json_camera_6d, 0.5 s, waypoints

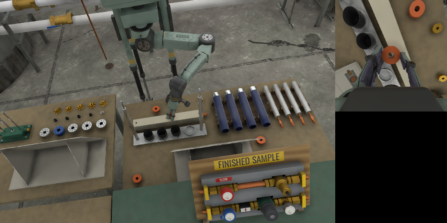R 24 13 1520, -12 60 79, 32 -73 60, 45. Base. Camera 2007, -13 -59 -79
{"arm": {"position": [0.024, 0.013, 1.520], "rotation": [-0.941, -0.321, 0.103, 0.317, -0.735, 0.600], "gripper": 0.045}, "base": [0.000, 0.000, 0.000]}

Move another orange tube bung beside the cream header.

{"arm": {"position": [0.074, -0.058, 1.604], "rotation": [-0.803, -0.546, 0.239, 0.592, -0.684, 0.427], "gripper": 0.036}, "base": [0.000, 0.000, 0.000]}
